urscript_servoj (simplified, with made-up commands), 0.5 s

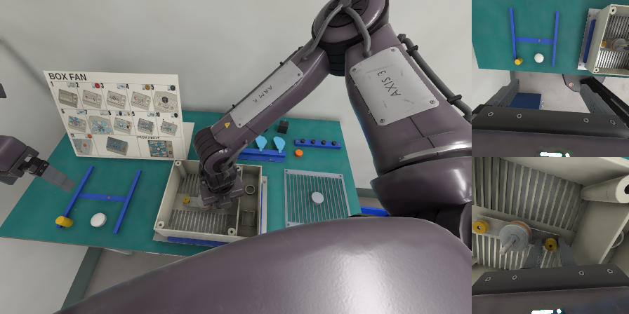R joints 100 15 -127 116 -54 -6 10, 336 -54 43, 0 0 -100, -6 -100 0, 28. L joints 150 58 -136 121 -82 28 -62, 400 287 298, 0 -1 -100, -42 -91 0, 110. Torso joints 753. Base. Camera 121 -21 650, 51 -17 -85, -32 -95 0
right: servoj([1.7491, 0.2537, -2.2200, 2.0296, -0.9510, -0.0968, 0.1786])
right: rq_move(189)
left: servoj([2.6251, 1.0063, -2.3726, 2.1185, -1.4369, 0.4948, -1.0773])
left: rq_move(0)
set_torso([0.753])
set_base([0.000, 0.000, 0.0000])

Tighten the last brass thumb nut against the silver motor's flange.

right: servoj([1.7679, 0.2485, -2.2402, 2.0368, -0.9255, -0.0906, -0.9643])
left: servoj([2.6253, 1.0056, -2.3721, 2.1186, -1.4369, 0.4956, -1.0768])
set_base([0.000, 0.000, -0.0005])
